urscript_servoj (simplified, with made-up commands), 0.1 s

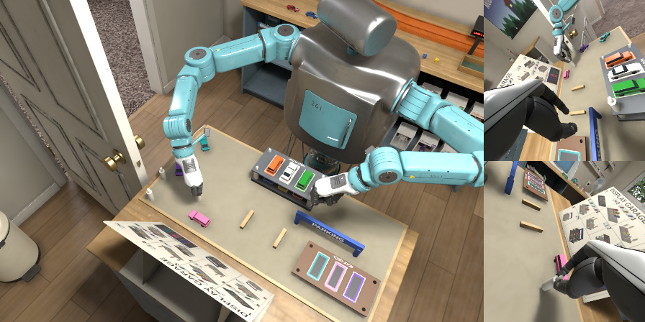R joints 91 40 -83 75 99 -55 -26, 617 -184 938, 0 1 -100, 57 82 1, 0, tips 15 36 124, 17 57 125, 6 44 66. L joints 130 57 -112 118 102 -50 7, 471 169 1049, 0 1 -100, -62 79 0, 11, tips 15 -29 124, 15 -65 126, 7 -43 74. Torso joints 270. Base. Camera 1009 279 1910, -48 -35 -81, -62 79 2
right: servoj([1.5864, 0.6988, -1.4515, 1.3044, 1.7269, -0.9652, -0.4515])
right: rq_move(255)
right: set_thumb([0.015, 0.036, 0.124])
right: set_index([0.017, 0.057, 0.125])
right: set_middle([0.006, 0.044, 0.066])
left: servoj([2.2642, 0.9890, -1.9562, 2.0532, 1.7774, -0.8663, 0.1229])
left: rq_move(227)
left: set_thumb([0.015, -0.029, 0.124])
left: set_index([0.015, -0.065, 0.126])
left: set_middle([0.007, -0.043, 0.074])
set_torso([0.270])
set_base([0.000, 0.000, 0.0000])

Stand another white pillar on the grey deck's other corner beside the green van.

right: servoj([1.5896, 0.7010, -1.4512, 1.3179, 1.7263, -0.9686, -0.4473])
right: set_thumb([0.016, 0.040, 0.123])
right: set_index([0.017, 0.053, 0.124])
left: rq_move(226)
left: set_thumb([0.015, -0.028, 0.125])
left: set_middle([0.007, -0.044, 0.073])
set_base([0.000, 0.000, -0.0002])
